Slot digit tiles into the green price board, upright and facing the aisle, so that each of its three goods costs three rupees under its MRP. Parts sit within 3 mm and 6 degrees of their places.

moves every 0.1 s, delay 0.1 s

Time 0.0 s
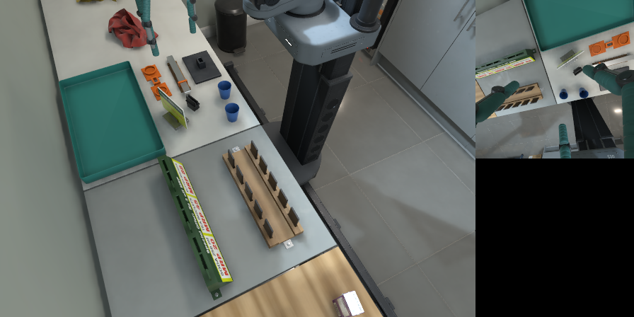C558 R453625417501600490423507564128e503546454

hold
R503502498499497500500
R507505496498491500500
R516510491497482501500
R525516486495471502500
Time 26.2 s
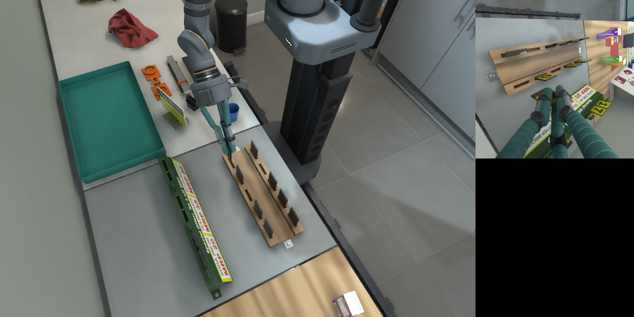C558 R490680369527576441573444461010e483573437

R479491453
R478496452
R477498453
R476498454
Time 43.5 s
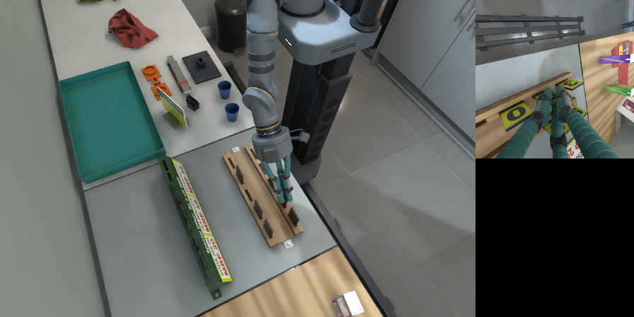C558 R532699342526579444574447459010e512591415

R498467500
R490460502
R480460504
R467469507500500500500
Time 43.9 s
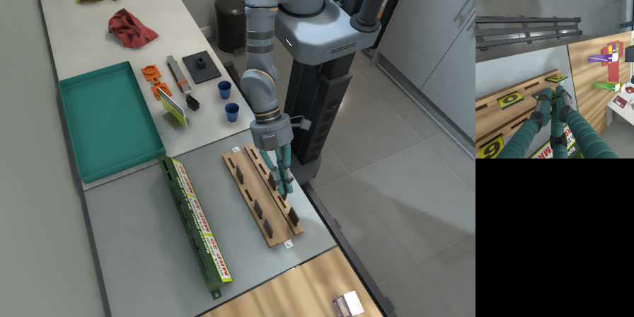C558 R527683343526579444574447459010e509577418

R456482509
R450492510
R449497510
R449499510
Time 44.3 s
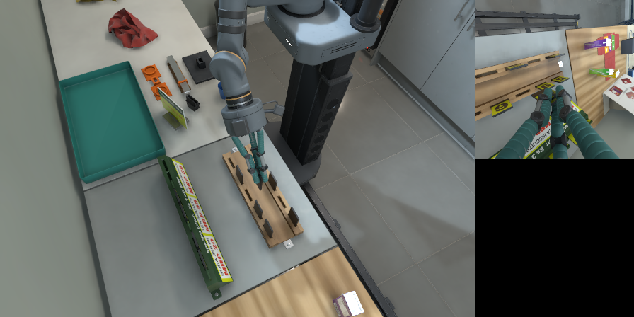C558 R507678347526579444574447459010e497572422

R449499510
R449499511
R449498510
R450499510
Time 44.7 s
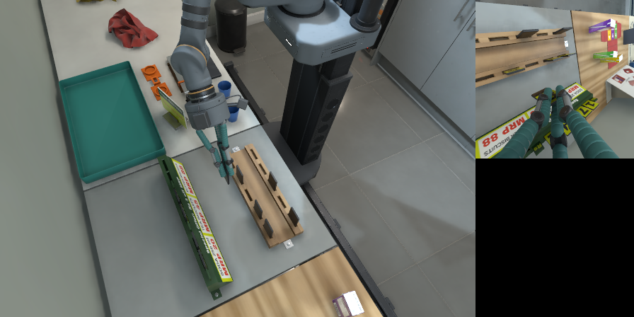C558 R485677352526579444574446459010e483573425

R450499510
R449499510
R450500509500501501500
R454505504
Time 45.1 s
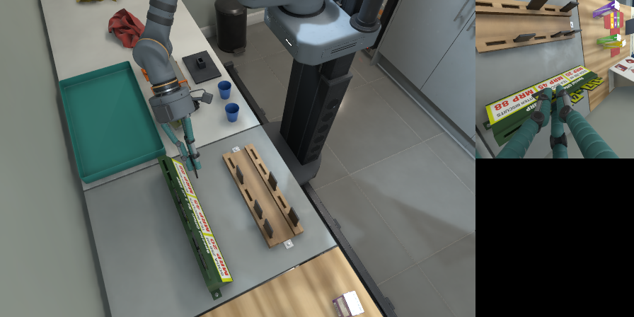C558 R463677356526579444574447459010e471577429

R461509498
R473509494
R484507494
R494503497
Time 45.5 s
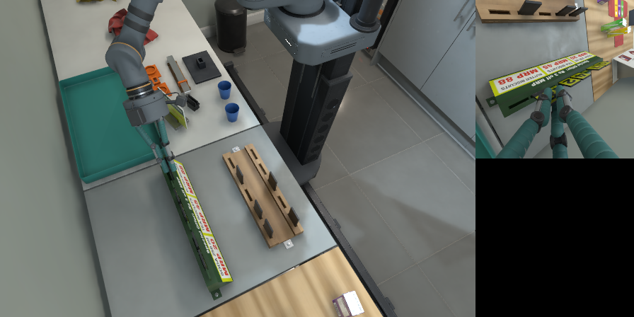C558 R451681355526579444574447459010e465585428

hold
hold
R500500500
hold
R500502499
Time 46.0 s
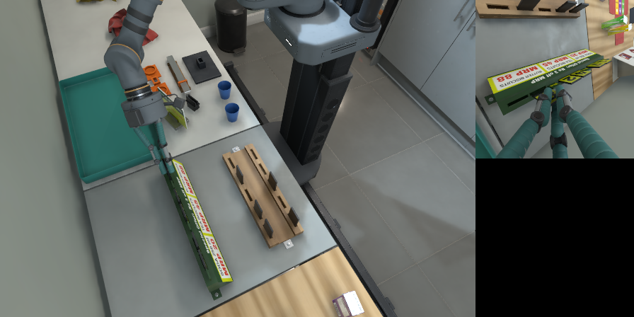C558 R450681355525579444574447459010e465585428

R500504499500500501500
R500505499
R500505500
R500505500
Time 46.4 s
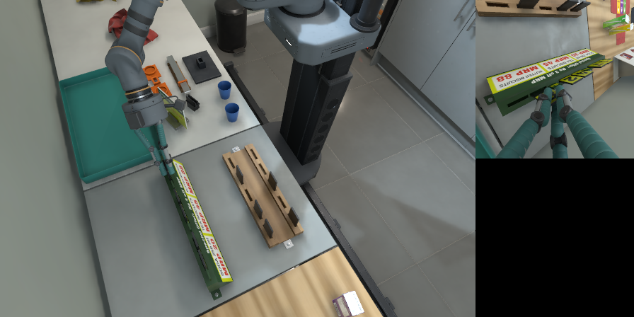C558 R450682354524579444575448459010e464586427

R500505500
R500506500
R500506500
R500505500
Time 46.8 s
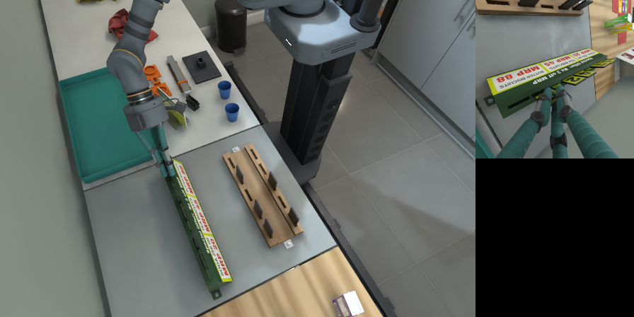C558 R450685354524579444575448459010e464588427

R500505500
R500505500
R500505500
R500503500
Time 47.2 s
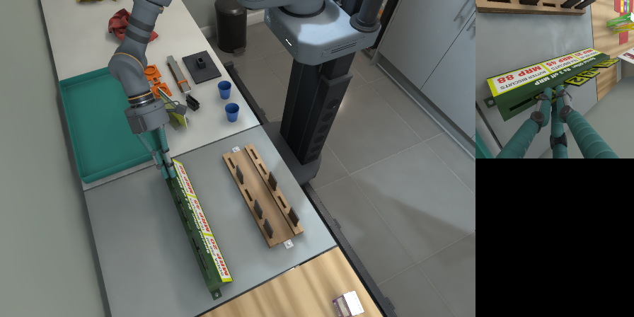C558 R450687354524579444575448459010e463589426

hold
R500501500
hold
R500501500500500500512
hold
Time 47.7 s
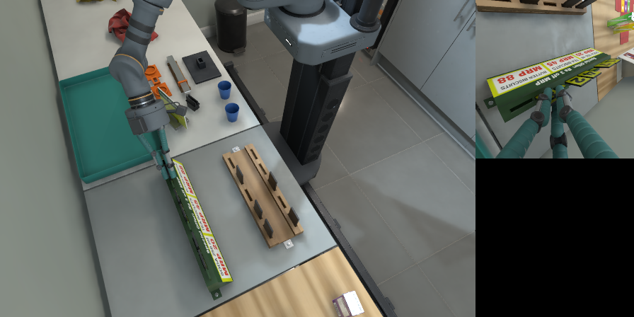C558 R450687355524579444575448459010e463589426

hold
hold
R500499500500500500510
R500495500
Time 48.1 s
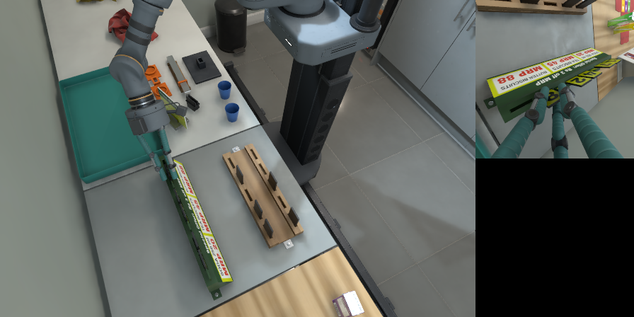C558 R450688355524579444575448459026e463589426

R500489499
R504479498
R509469497
R523475491
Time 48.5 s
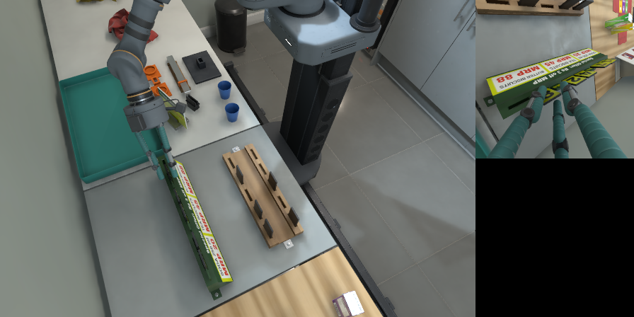C558 R451681354524579444574448459032e466583427

R539492484
R549505479501499499500
R549509479
R549509479
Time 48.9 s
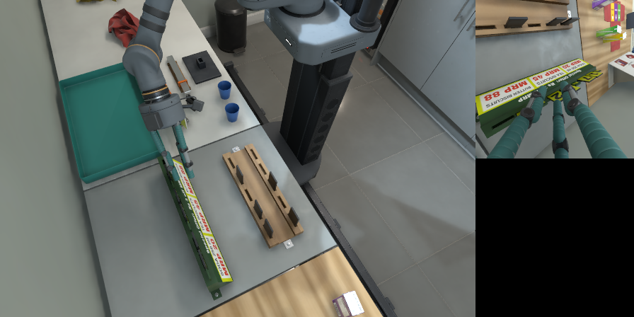C558 R468678347525579444574448459032e476579421

R549509481
R549509481
R549509480501500500500
R549509479
